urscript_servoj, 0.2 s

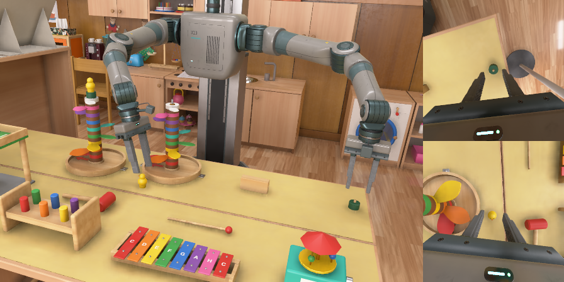R joints 86 0 -112 47 -66 60 -43, 756 65 83, 3 25 -97, 99 -10 0, 54. L joints 87 70 -112 54 105 -69 -19, 538 764 81, -1 0 -100, 1 100 0, 52. Torso joints 522. Base. Camera 1710 724 639, -86 -36 -37, -40 91 4
servoj([1.5054, -0.0021, -1.9607, 0.8119, -1.1584, 1.0436, -0.7591]) # right
rq_move(147) # right
servoj([1.5175, 1.2205, -1.9600, 0.9412, 1.8262, -1.2113, -0.3313]) # left
rq_move(152) # left
set_torso([0.522])
set_base([0.000, 0.000, 0.0000])

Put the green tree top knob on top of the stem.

servoj([1.5006, 1.2123, -1.9589, 0.9290, 1.8279, -1.1937, -0.3244]) # left
set_base([0.000, 0.000, -0.0004])
